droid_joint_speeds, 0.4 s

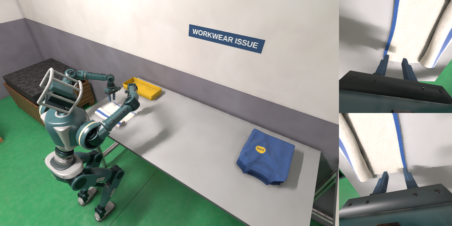R joints 109 13 -117 69 125 -85 -43, 506 -76 859, -21 -1 -98, 98 -1 -21, 40. L joints 112 27 -121 78 122 -83 -48, 507 167 859, -18 -1 -98, -98 -1 18, 36. Torso joints 259. Base. Camera -340 -1067 1923, 62 43 -66, 58 -82 0

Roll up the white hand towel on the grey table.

[0.01, 0.00, 0.00, 0.00, -0.05, 0.05, 0.01, 0.66, 0.01, 0.01, 0.01, 0.02, -0.06, 0.06, 0.02, 0.67, 0.000, 0.000, 0.000, 0.000]
